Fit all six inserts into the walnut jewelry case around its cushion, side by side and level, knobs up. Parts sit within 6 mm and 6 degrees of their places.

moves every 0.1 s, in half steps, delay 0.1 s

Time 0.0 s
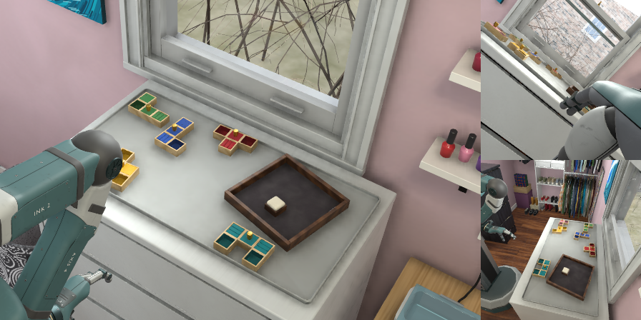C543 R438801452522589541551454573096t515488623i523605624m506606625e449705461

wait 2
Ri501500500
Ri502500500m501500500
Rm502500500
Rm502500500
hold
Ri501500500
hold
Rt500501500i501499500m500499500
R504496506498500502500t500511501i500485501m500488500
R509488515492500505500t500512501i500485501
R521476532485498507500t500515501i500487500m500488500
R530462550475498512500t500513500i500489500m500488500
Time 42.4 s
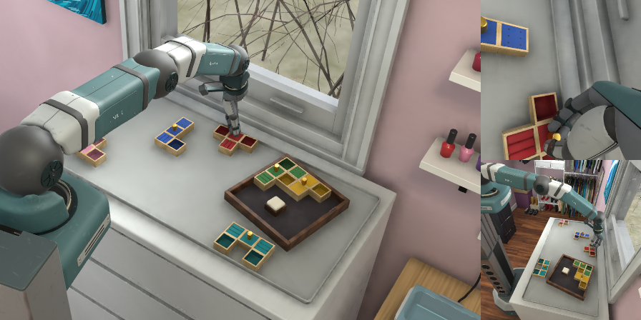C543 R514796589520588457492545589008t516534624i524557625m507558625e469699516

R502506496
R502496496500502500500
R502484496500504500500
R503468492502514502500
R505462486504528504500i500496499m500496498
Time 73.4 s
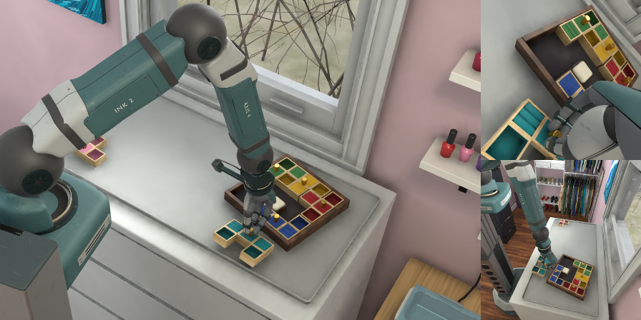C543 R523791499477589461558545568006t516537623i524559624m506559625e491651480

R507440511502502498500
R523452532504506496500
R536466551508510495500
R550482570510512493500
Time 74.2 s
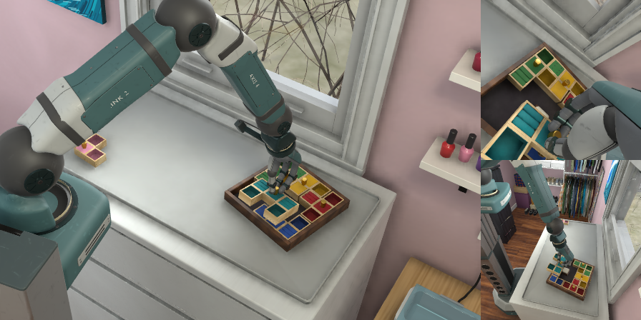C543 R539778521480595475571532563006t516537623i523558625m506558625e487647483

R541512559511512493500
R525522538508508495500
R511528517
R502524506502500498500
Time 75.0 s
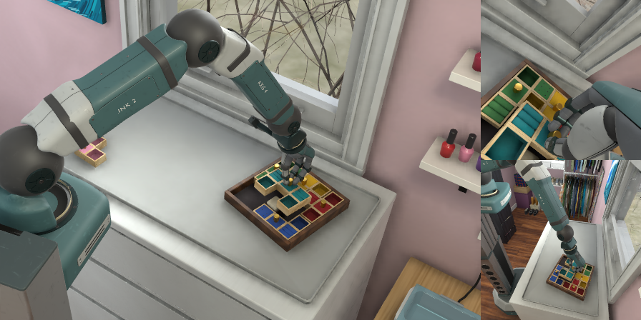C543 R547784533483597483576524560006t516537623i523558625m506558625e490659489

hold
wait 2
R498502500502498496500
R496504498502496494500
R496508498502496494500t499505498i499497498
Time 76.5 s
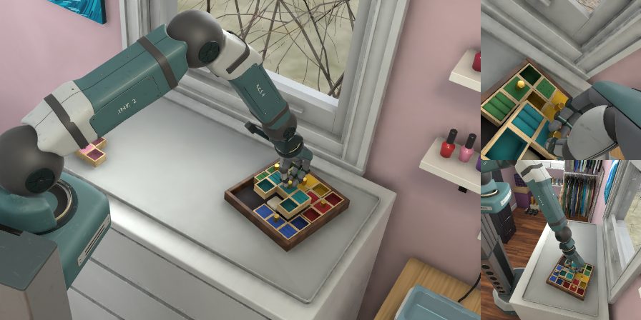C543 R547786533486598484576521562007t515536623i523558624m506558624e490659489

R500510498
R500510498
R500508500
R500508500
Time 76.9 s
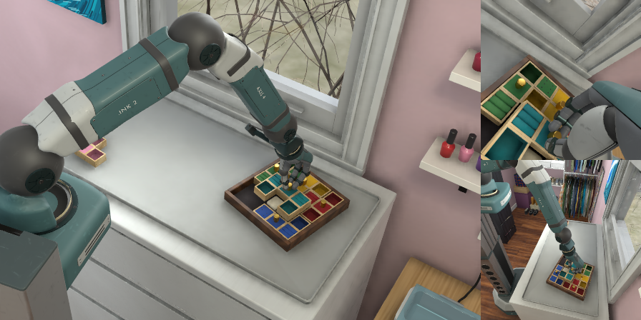C543 R547788532486598484576521562007t515536623i523558624m506558624e491660489

R500510500
R500510500
R500508500
R500508500
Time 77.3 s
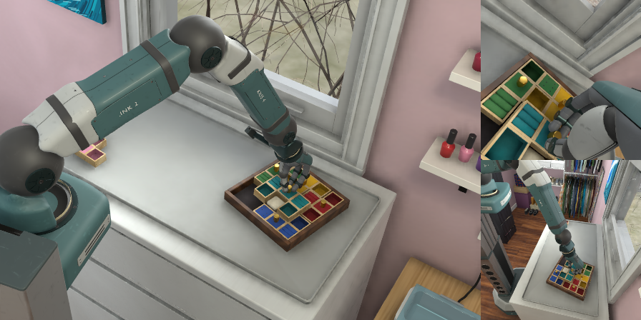C543 R547790532486598484576521562007t515536623i523558624m506558624e491662489

R500508500
R500508500
R500508500
R500508500
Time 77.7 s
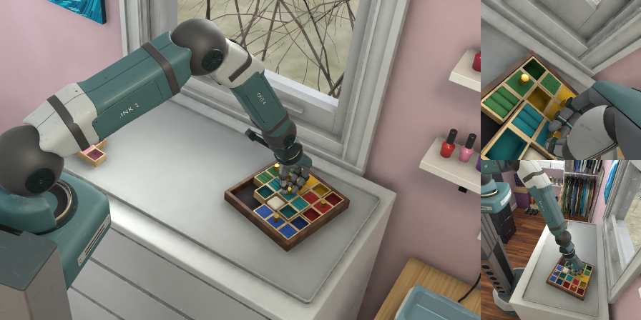C543 R547792533486598484576521562007t515536623i523558624m506558624e492664490

R500508500
R500508500
R500506500
hold
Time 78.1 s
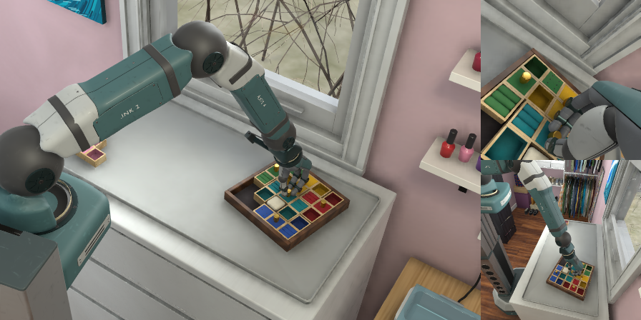C543 R547794533486598484576521562007t515536623i523558624m506558624e492665490

hold
Rt499505499i500498500m500497499
R500498500t500502500i500499500m500499500
R502494500t500499500i500501500m500501500
R502490500t500497500i500503500m500503500
R500482500t500495500i500505500m500505500
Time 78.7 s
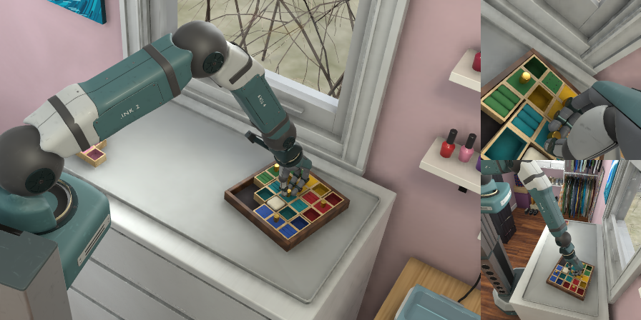C543 R547793533486598484576521562009t515535624i523559624m506558625e492665490

R498474500m500504500
R490466503t500496500m500505500
R477464508500502502500t500497500i500502501
R447476516502502506500t500497500i500502501
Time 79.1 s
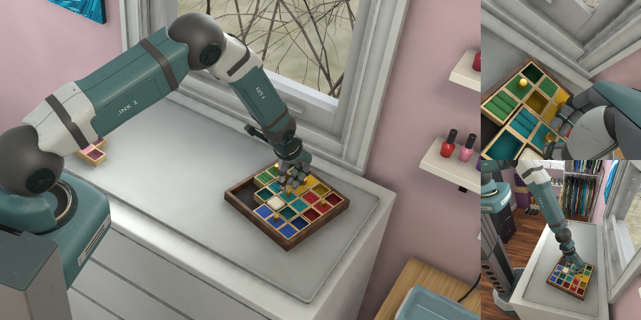C543 R546787533486598484576521562018t515530624i523563624m506564624e491661489

R416490525503504508500i500502501m500502501
R394498530503504510500
R384500535503504512500i500502500
R380500535503502512500
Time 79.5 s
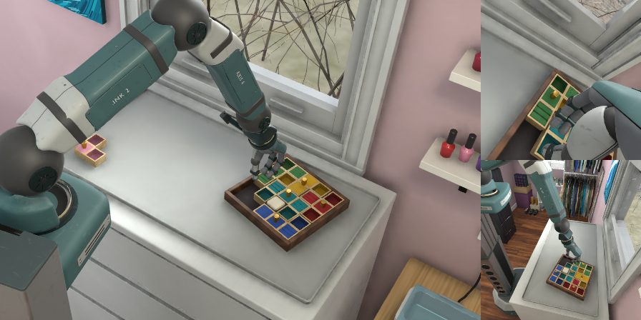C543 R527785538480597487576524561023t515528624i523565625m506566625e484653493

R378500536503502512500
R379500538503500512500
R377502538501500512500
R377500538501498512500
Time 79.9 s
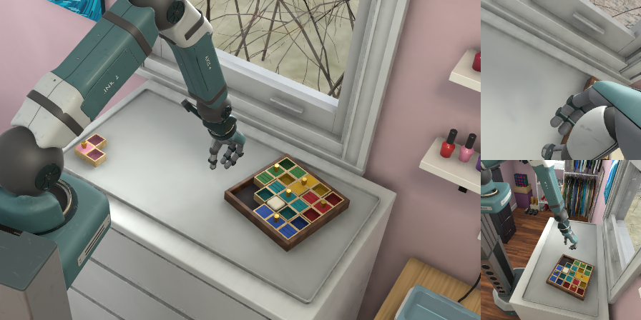C543 R501785546472595489574529561024t515528624i523566625m506566625e474648499

R377500538501498510500
R377500538499498510500
R377500540499496510500
R377500538499496510500
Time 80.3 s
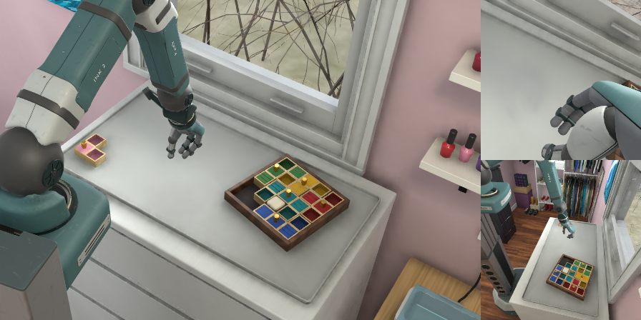C543 R475785553465593488571535562024t515528624i523567625m506566625e461646506

R377500538497496510500
R377500538497496510500
R377502538497496508500
R377502538497496508500
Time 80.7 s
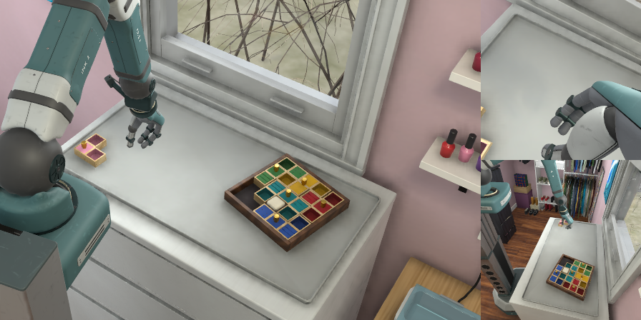C543 R449785561459590485566540563024t515528624i523567625m506566625e446646512

R376502536497496508500
R390508533496498506500
R408516525496498504500
R441518517
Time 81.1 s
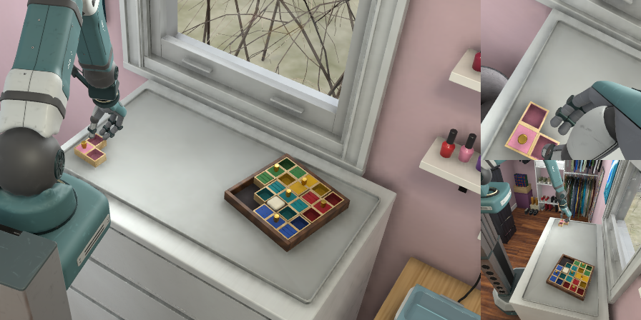C543 R424786568455587482562546563024t515528624i523567625m506566625e432649517

R473516508498500502500
R490508503
hold
hold
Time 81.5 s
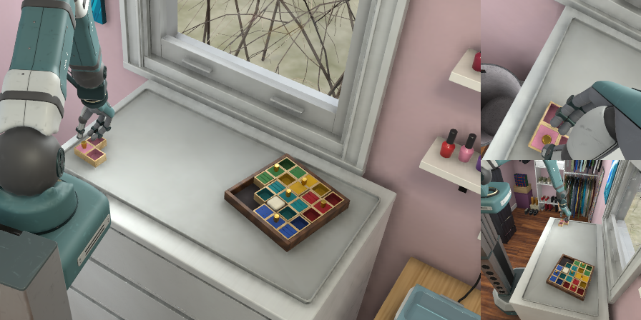C543 R418789570454587480562547563024t515528624i523567625m506566625e427652519

hold
R498512498t500504500i500496500m500495500
R496524494500498500500
R494526494m500495500
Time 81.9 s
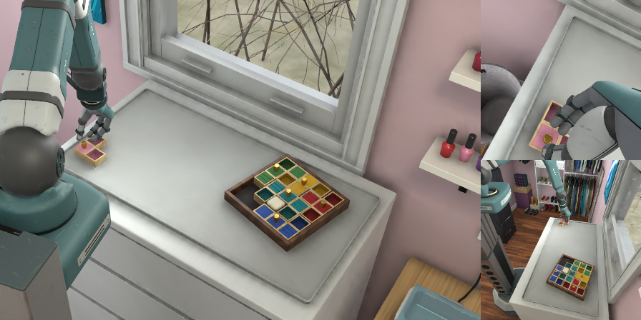C543 R418791569454586480561547563020t515529624i523565625m506564626e427653519

R492522497502498500500t500503500i500497500
R492518497i500499500m500498499
R494514496500498500500i500498501m500499500
Ri500499500m500499500
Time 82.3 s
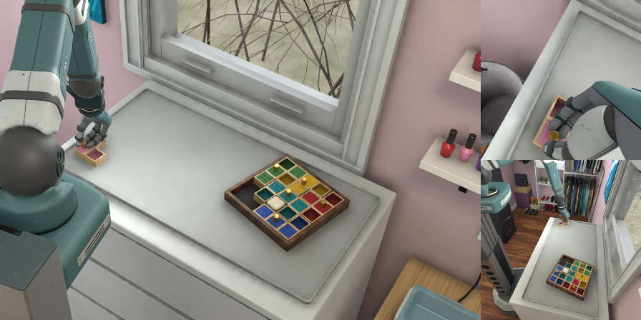C543 R416795569454587480561547565013t515533624i523562625m506559624e426657521

Rt500504499i500498499m500498500
Rt500505499
Rt500507498i500497499m500497500
Rt500508498
Ri499497499m500497499
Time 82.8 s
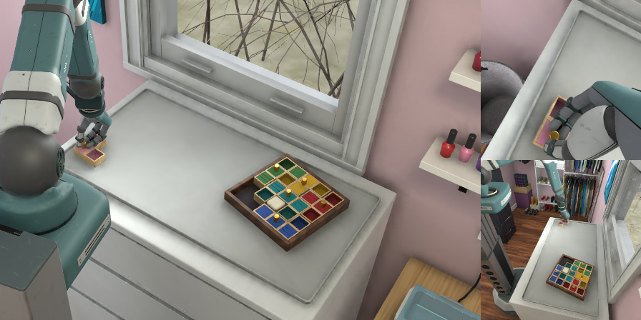C543 R416796569454587480560547565009t516534624i524560625m506556624e426657521

R498502498t500508498i499496499
Rm500497499
hold
Rt501508497
R498498498
R498490498
R500478500t501507498
R502458500t501505499i500497499m500498500
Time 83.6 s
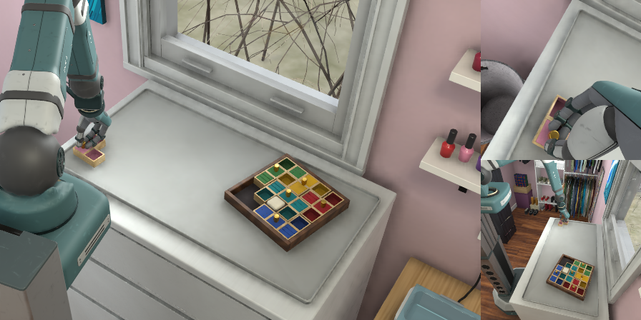C543 R416795568454587480560547565008t515535623i523559625m506556624e425656521

R510440497
R533434487504502498500t500503500i499496499
R560440477506502498500
R586458469506502496500t500505499i499495499
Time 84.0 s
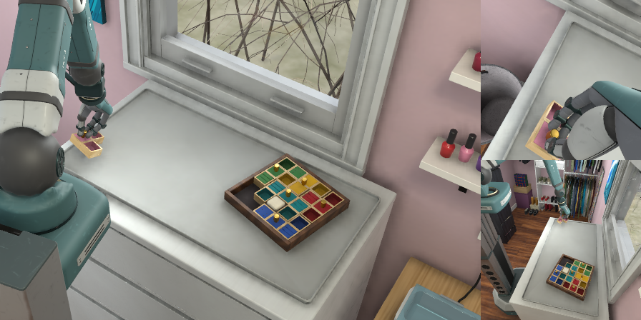C543 R419784567455587481561546565006t516536623i524559625m506555624e427647516

R603476464508504493500t501506498m500498499
R609490461508506493500t501507498
R611496461507506491500i499495498
R611498461507506489500t501507498i499493498m500497499
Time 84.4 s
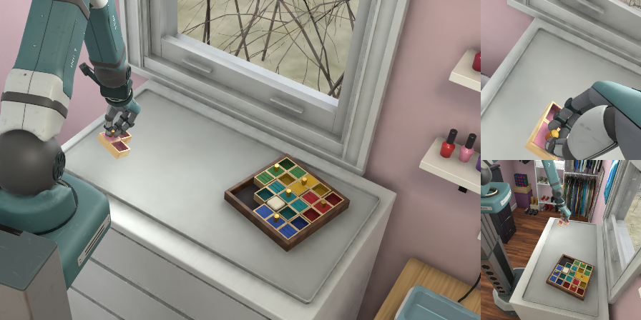C543 R440777560458590488565539565005t515537623i524559625m506554624e439639509

R613500459507506489500
R613500459505506490500
R613500459505508488500
R613500459505508488500
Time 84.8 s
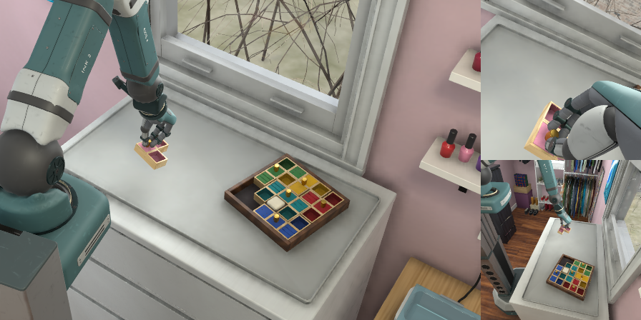C543 R463777552464593494570531564004t515537624i524559625m507553624e452638504

R613500459503506488500
R613498459503506486500
R613498459503506486500
R611500459501504486500t502508498i498493498
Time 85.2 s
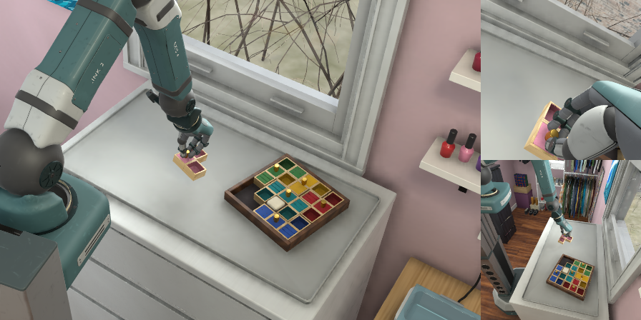C543 R487777544473596499576522561004t515537624i524559625m507553624e464639498

R609502459501504486500
R599504462501504486500
R584510469499502488500i498491497
R553524480
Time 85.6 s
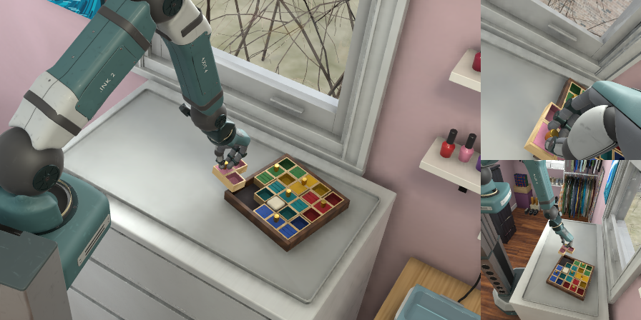C543 R510778536483599500580514558004t516537624i524559626m507553624e474641492

R527532490500500496500
R510528495
R502518496
R500508496
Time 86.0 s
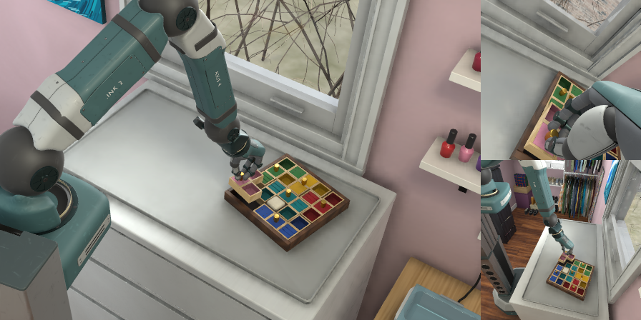C543 R518784534486599499581511558004t516537624i524559626m507553624e480647492

hold
hold
hold
R502502498502498494500
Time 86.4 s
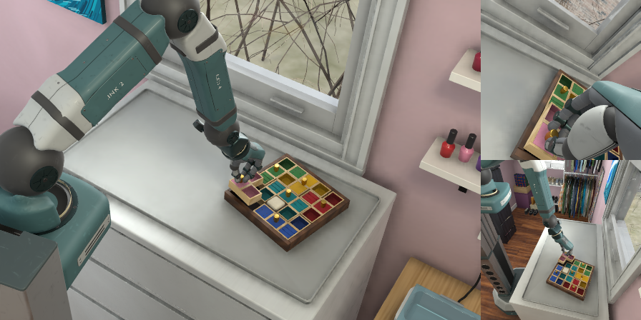C543 R518785534487599499581511558004t516537624i524559626m507553624e480647492

R504502496503494490500
R502504496501492490500
R502506498501494492500
hold
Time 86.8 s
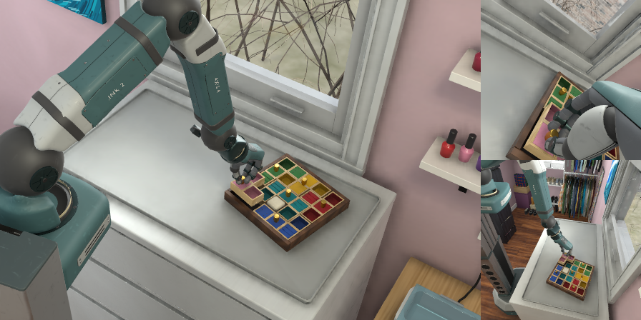C543 R519785533493600501579505562004t516537624i524559626m507552624e481648492

hold
R500500500
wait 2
R500504500
R500508500
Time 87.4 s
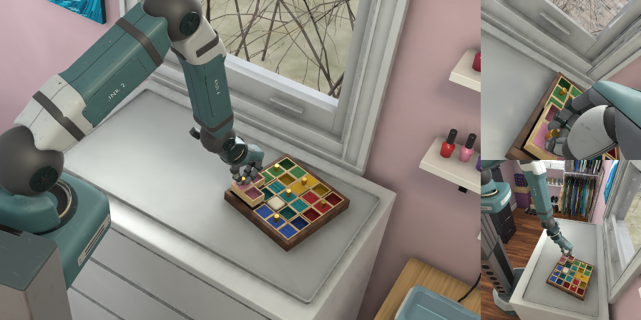C543 R519786533494600501578504562004t516537624i524559626m507552624e481649493

R500508500
R500508500
R500508500
R500508500
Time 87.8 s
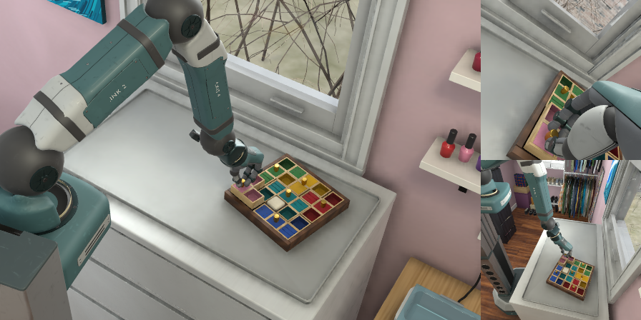C543 R519788533494600501578504562004t516537624i524559626m507552624e482650493

R500510500
R500510500
R500510500
R500510498
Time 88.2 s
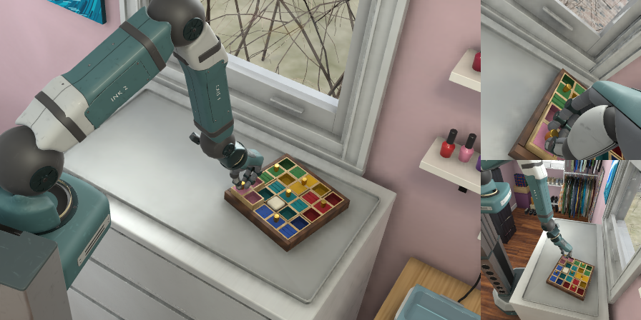C543 R519790533494600501578504562004t516537624i524559626m507552624e482652494

R500510498
R500508500
R500508500
R500508500
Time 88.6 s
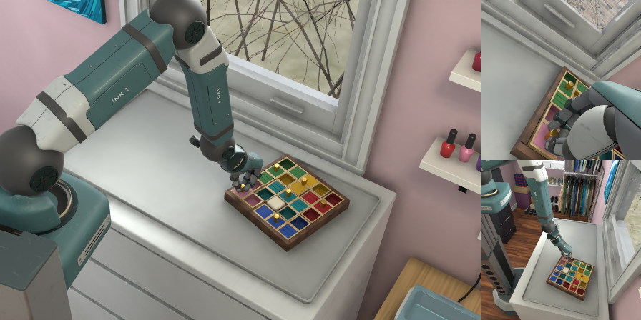C543 R519792533494600501578504562004t516537624i524559626m507552624e483654494

R500506500
hold
hold
Rm500500501
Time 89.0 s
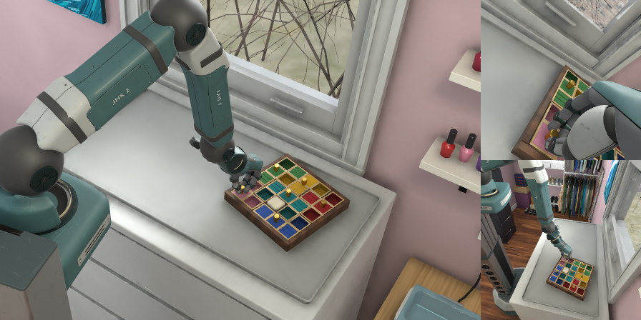C543 R519793533494600501578504562004t516537624i524559626m507552624e483655495

Rt501506498i499493497
Rt500502499i500498499m500499500
R500498500t500499500i500501500m500501499
R500494500t500497500i500503500m500504499
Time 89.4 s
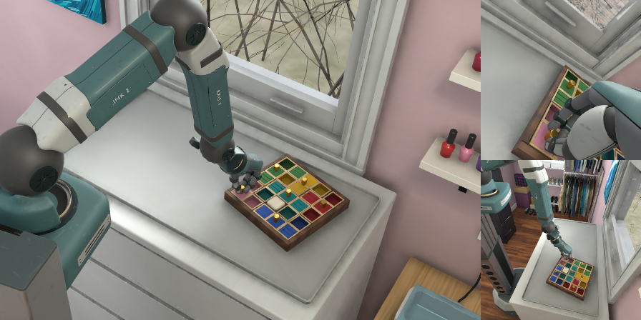C543 R519793533494600501578504562005t515536624i524559625m506552624e483655495

R500490500t500495500i500505500m500506500
R500488500t500482500i501515499m500520500
R500484500t500481500i500518500m500521501
R500472500t500485500i499514500m500518501
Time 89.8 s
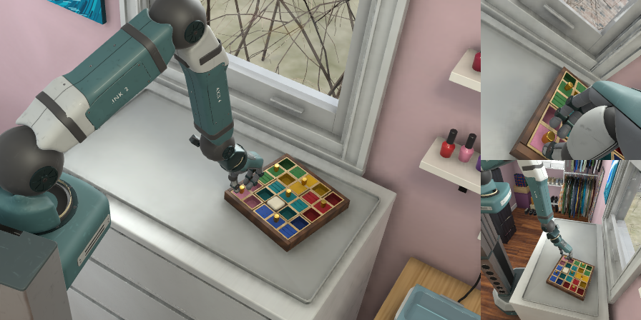C543 R519791533494600501578504562026t515526624i524569625m507565624e483654494

R500458498i499506500
R503448490
R508442479500504500500
R515438463500508500500
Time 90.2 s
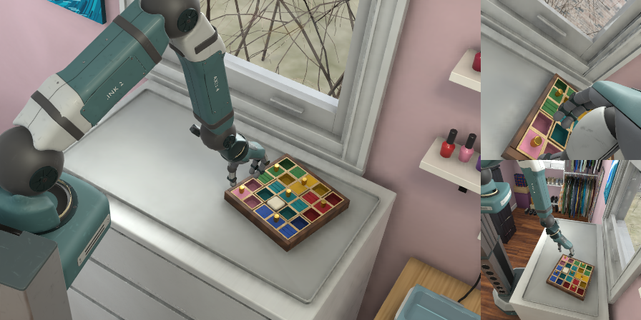C543 R519782531494600501579504562048t515515624i524578625m507578625e480646491

R522438448500512500500
R527440434500516500500
R530444427500518500500
R529456432498516502500
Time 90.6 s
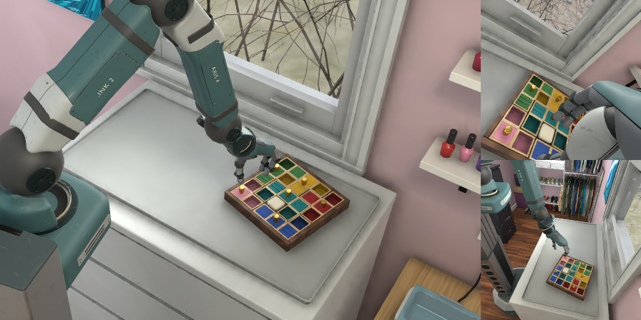C543 R524768520495600502584503553048t515515624i524578625m507578625e477635481

R525468440498514502500
R519482456498510500500
R512492473500506500500
R507498487
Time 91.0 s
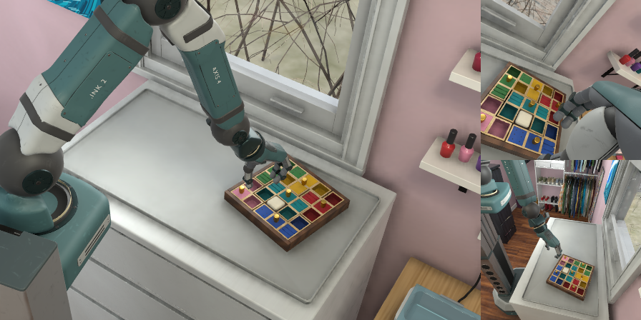C543 R529762509494600502589505545048t515515624i524578625m507578625e476629473

hold
hold
R500500498
hold
hold
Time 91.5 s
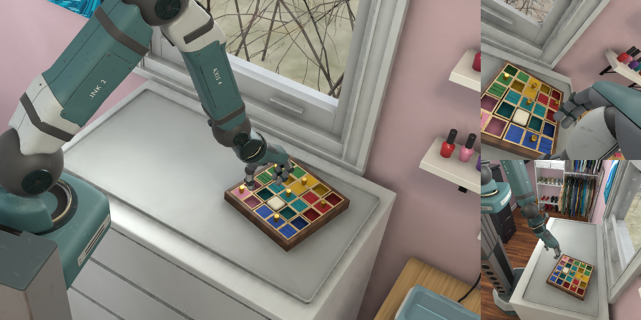C543 R529762508494600502589505545048t515515624i524578625m507578625e476629472

hold
hold
hold
hold
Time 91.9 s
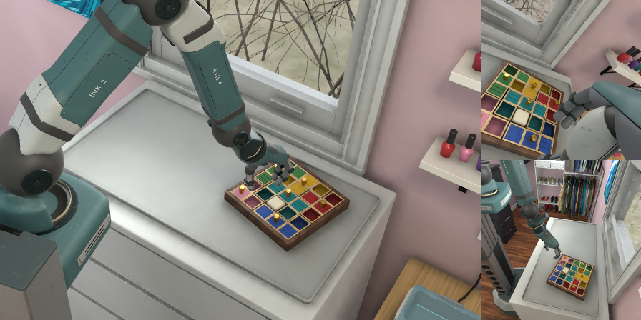C543 R529762508494600502589505545048t515515624i524578625m507578625e476629472

hold
hold
hold
hold
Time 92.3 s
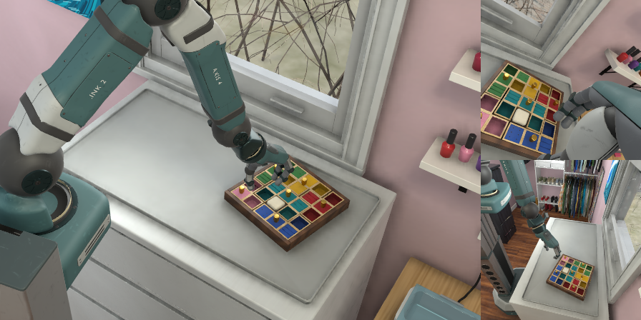C543 R529762508494600502589505545048t515515624i524578625m507578625e476629472

done
